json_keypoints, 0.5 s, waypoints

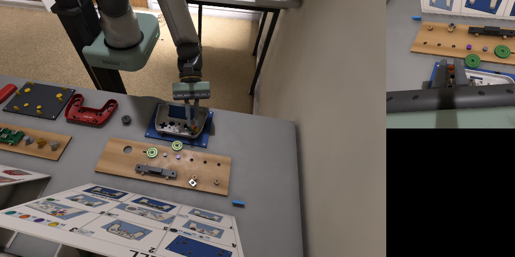R 410 -371 76, 21 -79 -58, -97 -25 0, 11. Base. Camera 489 -742 615, -11 54 -83, 98 20 0
{"arm": {"points": [385.5, -275.8, 145.1, 425.4, -366.7, 76.0, 395.0, -374.7, 76.0]}, "base": [0.0, 0.0, 0.000]}

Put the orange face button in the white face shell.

{"arm": {"points": [383.9, -275.4, 115.7, 419.5, -367.5, 46.6, 398.1, -373.1, 46.6]}, "base": [0.1, 0.0, 0.000]}
